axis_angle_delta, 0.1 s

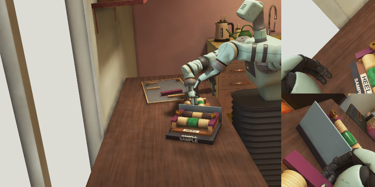R 446 226 55, -4 2 -100, 8 100 1, 18, tips 12 24 104, 19 55 106, 5 55 105. L 423 470 211, 0 0 -100, -100 -9 0, 52, tips 13 -7 105, 18 -72 105, 3 -71 105. Base. Camera 594 1671 625, 8 -95 -31, -99 -6 -8

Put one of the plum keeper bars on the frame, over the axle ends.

right position: 0.0 -0.1 -0.5; rotation: -0.11 -0.96 -0.25 0.1; gripper: 0.4; thumb: 0.1 0.4 -0.1; index: 0.0 -0.2 -0.1; middle: 0.0 -0.2 -0.1
left position: 0.0 0.0 0.0; gripper: 5.2; thumb: 0.0 0.0 0.0; index: 0.0 0.1 0.0; middle: 0.0 0.0 0.0
base: 0.0 0.0 0.0
